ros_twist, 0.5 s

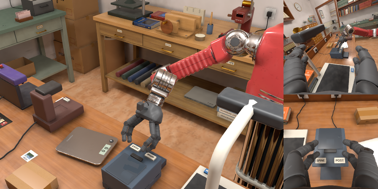R 558 -353 169, 67 1 -74, 1 -100 0, 64, tips 18 -40 147, 18 40 146, -18 40 146, -18 -40 146. L 417 66 396, 40 -91 -12, -88 -35 -31, 126, tips 18 74 147, 18 -74 147, -18 -74 147, -18 74 147. Camera 1110 111 835, -66 -52 -54, -62 78 -1

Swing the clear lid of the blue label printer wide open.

right_twist: {linear: {x: 0.015, y: 0.001, z: -0.043}, angular: {x: 0.01, y: 0.05, z: -0.02}}
right_gripper: {position: 0.064}
right_thumb: {thumb_x: 0.000, thumb_y: 0.000, thumb_z: 0.000}
right_index: {index_x: 0.000, index_y: 0.000, index_z: 0.000}
right_middle: {middle_x: 0.000, middle_y: 0.000, middle_z: 0.000}
right_ring: {ring_x: 0.000, ring_y: 0.000, ring_z: 0.000}
left_twist: {linear: {x: 0.000, y: 0.000, z: 0.000}, angular: {x: 0.00, y: 0.00, z: 0.00}}
left_gripper: {position: 0.126}
left_thumb: {thumb_x: 0.000, thumb_y: 0.000, thumb_z: 0.000}
left_index: {index_x: 0.000, index_y: 0.000, index_z: 0.000}
left_middle: {middle_x: 0.000, middle_y: 0.000, middle_z: 0.000}
left_ring: {ring_x: 0.000, ring_y: 0.000, ring_z: 0.000}
